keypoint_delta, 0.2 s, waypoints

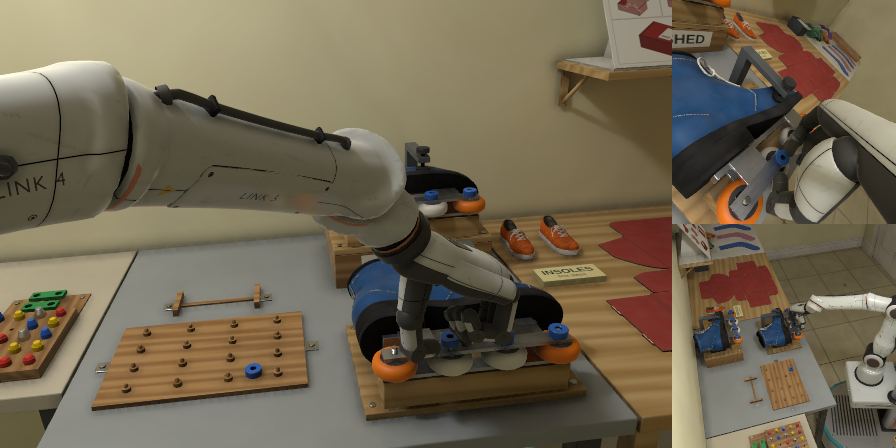R 124 424 592, 1 100 1, 92 -1 40, 14, tips 25 42 155, 24 92 157, 9 62 105, -14 57 91, -30 56 84. Base. Camera 516, -2 38 93, 100 5 0

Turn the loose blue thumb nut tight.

R511500499504500501496501497t500500500i500498499m500500500r500500502l500500500 B500500500
